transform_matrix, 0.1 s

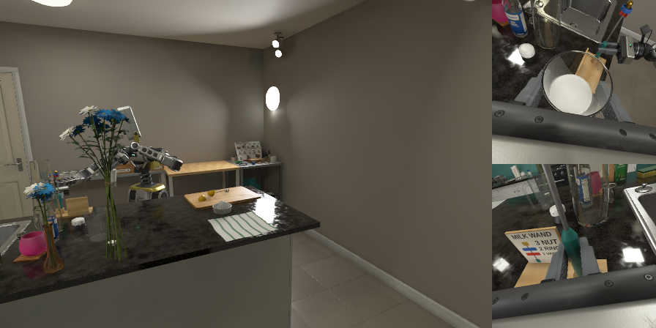R 671 -54 111, 52 82 -25, 84 -54 0, 19. L 493 182 288, 71 -41 -58, -50 -87 0, 73. Base. Camera 1730 1579 608, -92 -34 -18, -35 94 -1
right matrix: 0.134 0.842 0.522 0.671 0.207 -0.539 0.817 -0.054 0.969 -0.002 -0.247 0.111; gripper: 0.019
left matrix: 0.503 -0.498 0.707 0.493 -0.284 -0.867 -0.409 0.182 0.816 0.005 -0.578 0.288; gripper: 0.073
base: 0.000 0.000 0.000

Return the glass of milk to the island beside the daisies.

right matrix: 0.134 0.842 0.522 0.671 0.207 -0.539 0.817 -0.054 0.969 -0.001 -0.246 0.108; gripper: 0.000
left matrix: 0.501 -0.498 0.708 0.492 -0.284 -0.867 -0.409 0.182 0.817 0.004 -0.576 0.289; gripper: 0.063
